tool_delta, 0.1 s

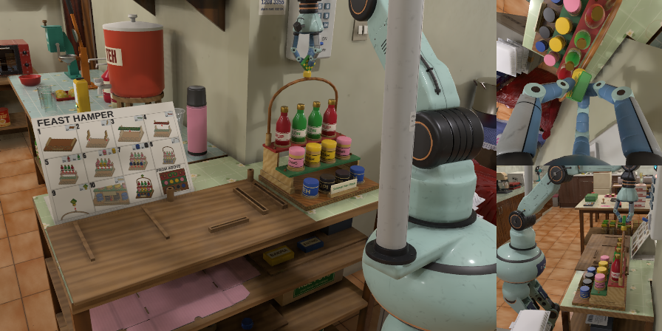R 200 236 1405, 6 100 -3, -52 6 85, 10, tips 0 -15 146, 6 11 142, -5 11 142. Base. Camera 634, 1 40 92, 100 -3 0

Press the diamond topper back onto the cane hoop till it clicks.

R500500503500500500501t500526484i482482484m518482484 B500500500
